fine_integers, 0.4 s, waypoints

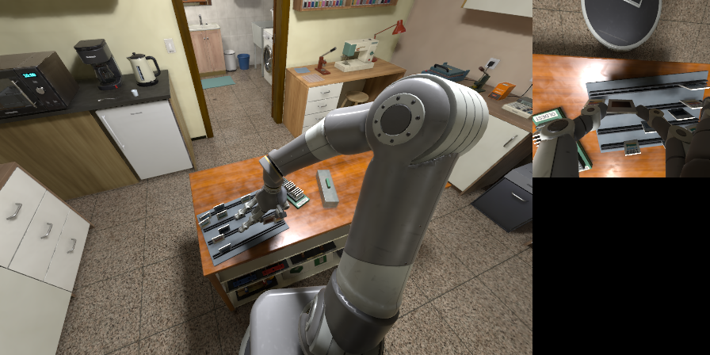R 456 109 133, -2 5 -100, -28 96 6, 45, tips 0 -34 176, 30 126 156, 0 34 178, -30 126 156. Camera 20 151 832, 68 -5 -73, -7 -100 0
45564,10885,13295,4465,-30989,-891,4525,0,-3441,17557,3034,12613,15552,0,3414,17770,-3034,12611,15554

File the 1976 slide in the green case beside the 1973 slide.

50126,8842,13325,-3826,-31224,-927,3063,0,-2816,17402,3034,12557,15605,0,2329,17555,-3034,12557,15605
